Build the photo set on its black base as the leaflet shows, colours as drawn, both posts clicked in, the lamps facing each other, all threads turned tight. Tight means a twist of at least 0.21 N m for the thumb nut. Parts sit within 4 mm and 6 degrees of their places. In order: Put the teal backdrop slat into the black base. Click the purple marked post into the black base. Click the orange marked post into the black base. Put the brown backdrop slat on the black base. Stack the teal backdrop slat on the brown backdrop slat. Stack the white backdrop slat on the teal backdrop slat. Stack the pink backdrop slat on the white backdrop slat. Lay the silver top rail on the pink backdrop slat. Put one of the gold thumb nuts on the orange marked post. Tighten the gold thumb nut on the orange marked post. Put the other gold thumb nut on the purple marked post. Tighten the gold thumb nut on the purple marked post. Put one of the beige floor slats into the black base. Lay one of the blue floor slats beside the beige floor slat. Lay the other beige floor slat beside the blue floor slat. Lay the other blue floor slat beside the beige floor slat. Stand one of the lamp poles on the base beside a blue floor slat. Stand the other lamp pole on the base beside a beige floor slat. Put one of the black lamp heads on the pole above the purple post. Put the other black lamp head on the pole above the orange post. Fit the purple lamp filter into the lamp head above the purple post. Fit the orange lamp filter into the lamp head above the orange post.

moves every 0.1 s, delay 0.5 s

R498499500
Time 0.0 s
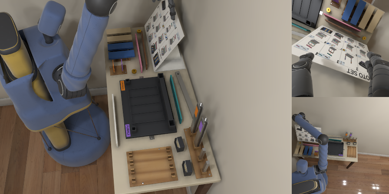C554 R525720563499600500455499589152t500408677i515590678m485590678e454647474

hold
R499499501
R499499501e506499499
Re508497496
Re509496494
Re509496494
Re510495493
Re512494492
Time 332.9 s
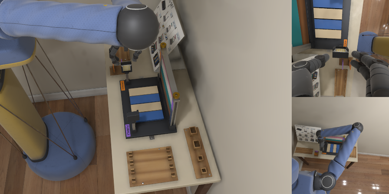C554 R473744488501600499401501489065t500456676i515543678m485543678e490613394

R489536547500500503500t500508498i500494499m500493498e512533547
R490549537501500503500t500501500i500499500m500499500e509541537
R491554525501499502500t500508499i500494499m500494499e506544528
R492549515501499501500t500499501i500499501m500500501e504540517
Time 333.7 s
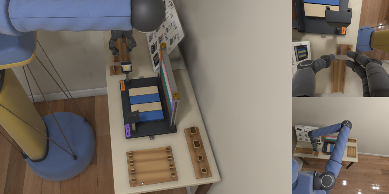C554 R467757514495600498401495488031t500473676i515527678m485526678e496621422

R499499500
hold
Ri500501500
hold
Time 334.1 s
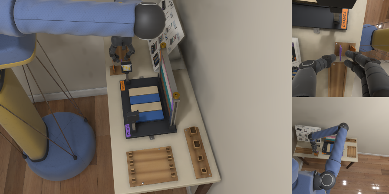C554 R465771517494600498401493487019t500479674i515521677m485521677e497635428

R499499500
hold
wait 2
R498503500t500504500i500495500m500495500
R498508500500501499500
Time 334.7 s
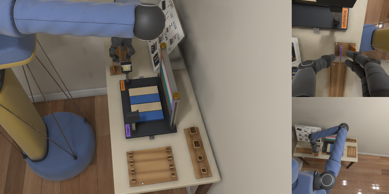C554 R465772517494600499401494487028t500474676i515525678m485524678e497635428

R498511500t500504500i500495500m500494500
R499511500t500504500i500495500m500494500
R499510500t500504500i500495500m500494500
R498507501t500504500i500495500m500494500
R498503501t500504501i500495500m500494500
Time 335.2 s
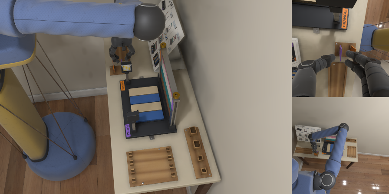C554 R465772517494600499401494487028t500474676i515525678m485524678e497636428

Rt500504501i500495500m500494500
Rt500504500i500495500m500494500
Rt500506500i500495500
Rt500506500i500495500m500499500
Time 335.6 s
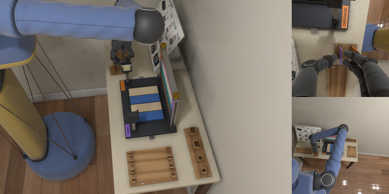C554 R465777516494600499401494488014t500480676i515518678m485516678e497640428

Rt500503498i500498499m500496498
R499496501t500507496i500495497m500492496
R498492501t500512493i500491495m500487494
R498484500500501500500t500513494e500488499
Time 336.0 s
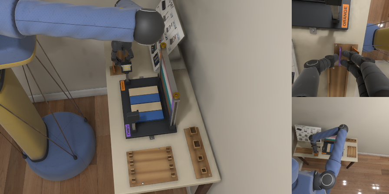C554 R465778517495600499401494488004t500485677i515512678m485510679e497640428

R498475499500503500500i500491496
R495465495500507499500
R490460489500510498500
R485458478500513498500e497473472
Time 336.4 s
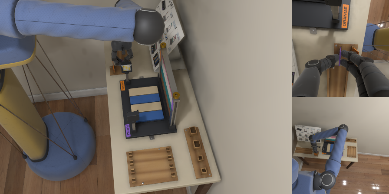C554 R465778517495600499401494488000t500486677i515510678m485509678e497640428

R480458467500517498500e495473462
R480463458501519498500e491478453
R483469452501520498500e488481444
R490476448501521498500e484486437
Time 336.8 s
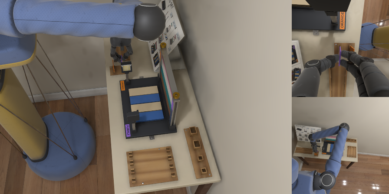C554 R464768515495600500400495493000t500487676i515509677m485508678e497633425

R497479447501522498500e479487433
R504481447502522498500e472489427
R509482450502521498500e467492426
R514481451502522499500e462493427
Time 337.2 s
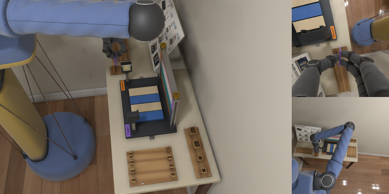C554 R457751502500600502401499517000t500487676i515509677m485508678e495622410

R517483452502522499500e457496427
R520482452502521498500e453499430
R522482453503521499500e448502434
R523482454503521499500e446503438
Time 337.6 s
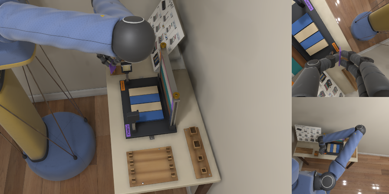C554 R455742482504600505410501544000t500487676i515509677m485508678e486616382

R524482452503521499500e443507442
R523483449503520499500e441510448
R522485448502519500500
R519492449501517501500
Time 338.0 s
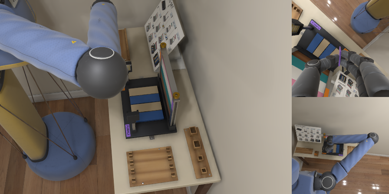C554 R463734457509599508432500573000t500487676i515509677m485508678e467613351

R516500451501515501500
R510510464501512501500
R504516482500508500500
R501513495
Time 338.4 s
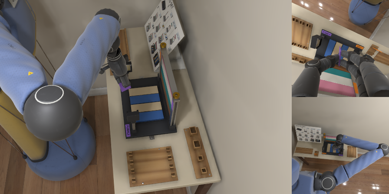C554 R474727436512599510458496591000t500487676i515509677m485508678e443615326

R499505500499501500500
hold
hold
hold
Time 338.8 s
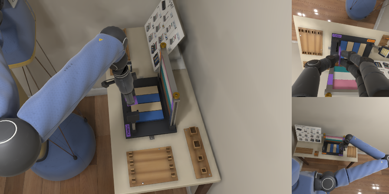C554 R481726416512599510478492597000t500487676i515509677m485508678e424623313

hold
hold
hold
R498499503500500499500
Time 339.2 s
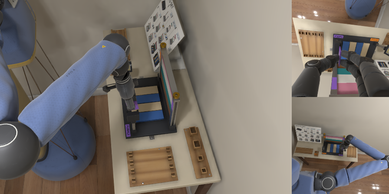C554 R482731413512599509483493598000t500487676i515509677m485508678e424624313

R497500504499500498500e500498501
R497502505498499498500
R497502505498499498500
R497503505498499498500
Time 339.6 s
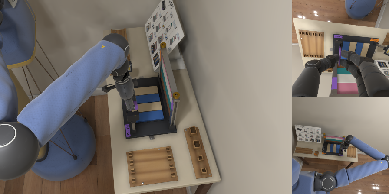C554 R481731413512599509483493598000t500487676i515509677m485508678e424624312

R497503504499500498500
R498503503
R498503501
R499502499
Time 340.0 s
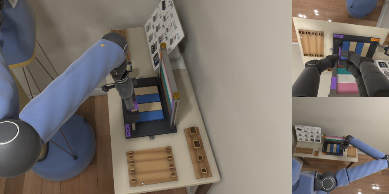C554 R481731414514599508482494598000t500487676i515509677m485508678e425623314

R499501498
R499502499
R498503500
R496502501
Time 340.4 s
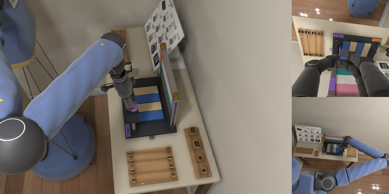C554 R481733415516598507482496598000t500487676i515509677m485508678e427623315

R494501501
R494501501
R496502501
R499503501499500501500
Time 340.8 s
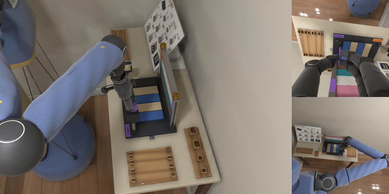C554 R481735415516598507482496598000t500487676i515509677m485508678e427624314

R502503502499500503500
R498498501500500499500
hold
hold
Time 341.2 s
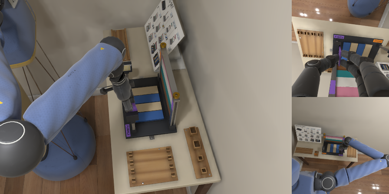C554 R479736414516598507482496598000t500487676i515509677m485508678e426624314

hold
hold
hold
R498496501500500499500
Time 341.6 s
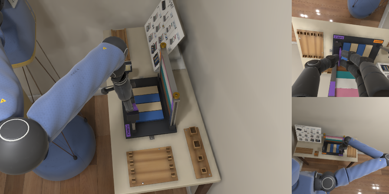C554 R480737415515599506482497598000t500487676i515509678m485507677e427624314

R497494501500500498500
R498492501500500501500
R500492501499500504500
R500492501500500501500
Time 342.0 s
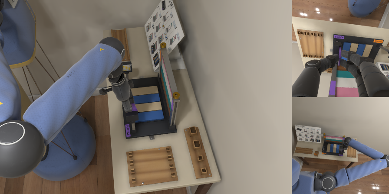C554 R479737414517598506482497598000t500487676i515509678m485508678e426625314

R498492502500500497500
R497492501
R498492501500500501500
hold
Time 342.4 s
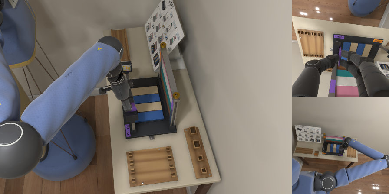C554 R479736414518598507482497598000t500487676i515509677m485508678e425625313

R500497501
hold
hold
R499499501
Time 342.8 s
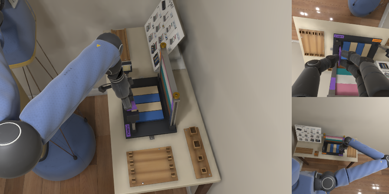C554 R479732415518598506482497598000t500487676i515509677m485508678e425624313

R500500503498500500500
R501501505497500500500
R503502506497500500500
R502503504498500500500
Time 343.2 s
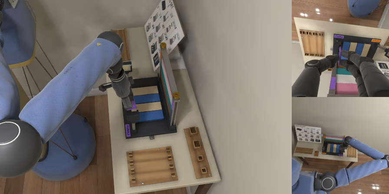C554 R479731414516598507482497598000t500487676i515509677m485508678e425624313

R499503502
R498502499
R498501497
R498502498
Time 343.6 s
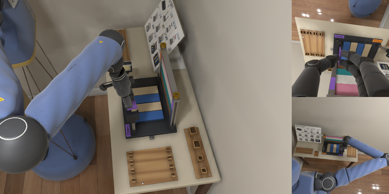C554 R480732415516599504482499598000t500487676i515509677m485508678e429623315

R499503500
R498503501
R495502501
R494501501
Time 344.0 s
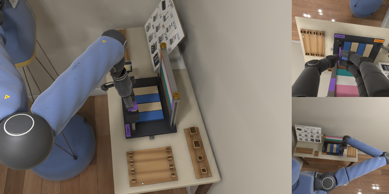C554 R480734415516599503482500598000t500487676i515509677m485508678e431622317

R495501501
R498502501
R501503502499500502500
R503503502499500504500
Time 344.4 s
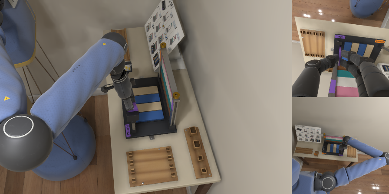C554 R480736415516599503482500598000t500487676i515509677m485508678e430623316

R504502502499500505500e509495507
R503502502499500506500
R503502502499500506500
R503503501499501506500
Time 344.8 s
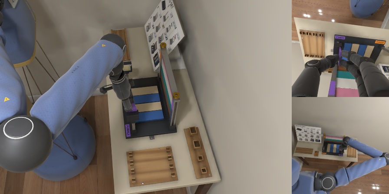C554 R479737415516599503482500598000t500487676i515509677m485508678e430624316

R503503501499501505500
R502503502499502504500
R500503502500503502500
R499504501500502500500
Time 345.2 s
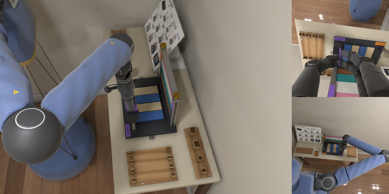C554 R481739415508600501482500598000t500487676i515509677m485508678e435622320

R498504500
R498504501
R499504501
R499503501500499500500
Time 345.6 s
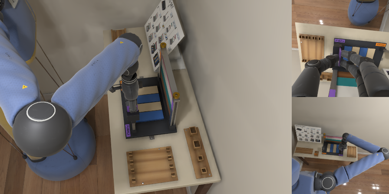C554 R482741415501600500484500599000t500487676i515509677m485508678e440621323

R499502501500498500500
R498502501
hold
hold
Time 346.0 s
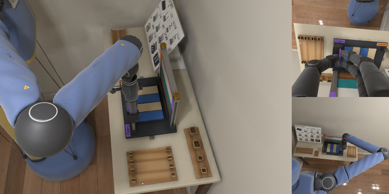C554 R482743415501600500485500599000t500487676i515509677m485508678e441622324

R499498501t500511495i500492496m500490496
R499497501t500505498i500496498m500496498
R499498501t500499500i500501500m500501500
Rt500498500i500502500m500502500
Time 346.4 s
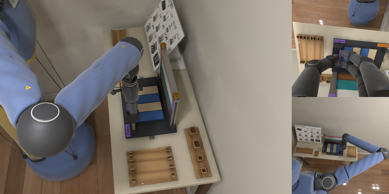C554 R482745415501600500484500599000t500487676i515509677m485508678e441623324

Rt500497500i500503500m500503500
R498496501t500496500i500504500m500504500
R498486501t500491500i500510500m500512500
R498476503500499500500t500490500i500512500m500513500
R495469513500495500500m500511500e501487502
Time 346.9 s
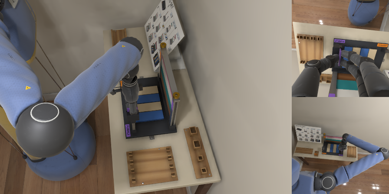C554 R482745415501600500484500599000t500486676i515510677m485509678e441623324

R490466525499490500500e511482510
R487471540499486500500i500502501e524481522
R485480552499483500500e535484532
R485489557500481501500e539485539
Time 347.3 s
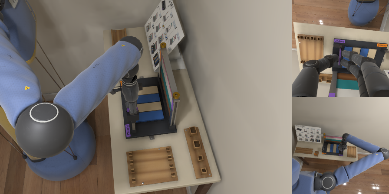C554 R482743415501600500484500599010t500481676i515515677m485514678e440622323

R485495559500479501500
R485500557500479501500
R485504558500478501500e540496551
R485508556501477501500e536499553
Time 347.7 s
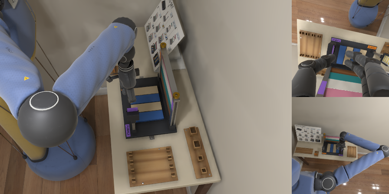C554 R479730425502600500470500595028t500474676i515524678m485524678e446615329

R485510555501477501500e533503554
R485513554501477502500e530508554
R485515553501477502500e527510555
R484518553501477502500e525514555
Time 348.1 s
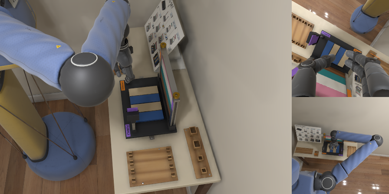C554 R474727447501600499446501584028t500474676i515525678m485525678e465609350

R483521552501477501500e522517556
R482525549501478501500e519521552
R482529547501479502500e516524550
R482535543502480502500e512527547
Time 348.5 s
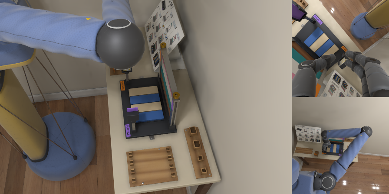C554 R467732474499600499418500558028t500474676i515525678m485525678e482608377

R483540538502481501500e508533545
R486543530502483501500e505537536
R488544521501486501500
R492537511501490500500
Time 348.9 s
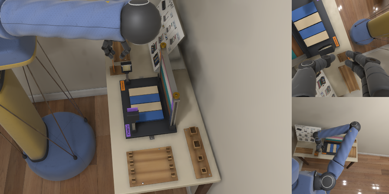C554 R461742496497600498404497527028t500474676i515525678m485525678e493615404

R495526504502494500500
R498513500501497500500
hold
R499499501
